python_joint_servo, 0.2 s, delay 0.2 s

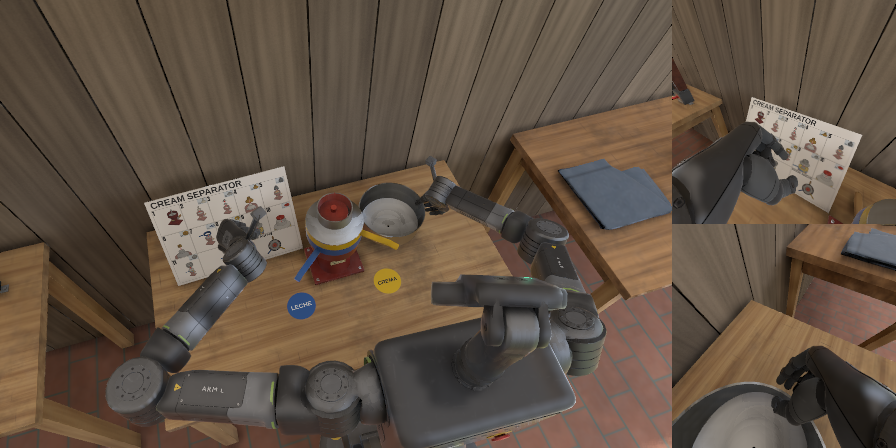R joints 61 29 -78 64 42 -67 134, 626 -231 852, 35 41 -84, 18 -91 -37, 18, tips 15 31 124, 21 63 125, 4 64 125, -12 63 122, -28 64 109. L joints 76 77 -82 122 36 -60 124, 499 331 1081, 49 -42 -77, -65 -76 0, 14, tips 15 -26 124, 15 -68 126, 6 -43 74, -10 -40 66, -21 -39 60. Torso joints 381. Base. Camera -133 263 2040, 52 -14 -84, -23 -97 1
right.servo_j([1.068, 0.509, -1.355, 1.114, 0.735, -1.169, 2.343])
right.gripper.move(0.018)
right.move_thumb(0.015, 0.031, 0.124)
right.move_index(0.021, 0.063, 0.125)
right.move_middle(0.004, 0.064, 0.125)
right.move_ring(-0.012, 0.063, 0.122)
right.move_little(-0.028, 0.064, 0.109)
left.servo_j([1.324, 1.349, -1.439, 2.134, 0.633, -1.049, 2.157])
left.gripper.move(0.014)
left.move_thumb(0.015, -0.026, 0.124)
left.move_index(0.015, -0.068, 0.126)
left.move_middle(0.006, -0.043, 0.074)
left.move_ring(-0.010, -0.040, 0.066)
left.move_little(-0.021, -0.039, 0.060)
torso.move(0.381)
base.move(0.000, 0.000, 0.000)

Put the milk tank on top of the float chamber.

right.servo_j([1.048, 0.473, -1.399, 1.045, 0.728, -1.101, 2.365])
right.gripper.move(0.005)
right.move_thumb(0.015, 0.037, 0.124)
right.move_index(0.021, 0.055, 0.125)
right.move_middle(0.004, 0.057, 0.125)
right.move_ring(-0.012, 0.055, 0.122)
right.move_little(-0.027, 0.056, 0.109)
